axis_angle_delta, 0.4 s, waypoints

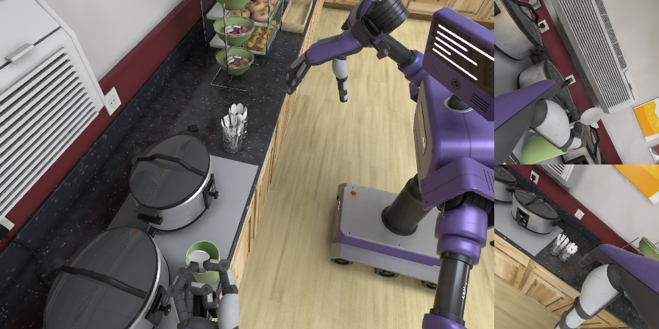R 653 112 245, 0 0 -100, 100 0 0, 168, tips 26 -19 216, 37 182 218, 7 183 219, -22 184 213, -49 181 180. L 841 831 213, 47 -87 17, -88 -46 10, 0, tips 29 -63 195, 32 -99 199, 11 -79 110, -18 -75 98, -39 -74 89. Camera 660 1050 925, 17 -60 -78, -96 -28 1

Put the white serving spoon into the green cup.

right position: 0.1 0.0 0.0; thumb: 0.0 0.0 0.0
left position: 0.5 -1.0 -4.1; rotation: 0.84 0.15 -0.53 0.6; gripper: 0.0; thumb: 0.3 -1.4 -0.5; index: 0.2 1.4 -0.7; middle: 0.0 0.0 0.0; ring: 0.0 -0.1 -0.1; little: 0.1 0.0 0.0
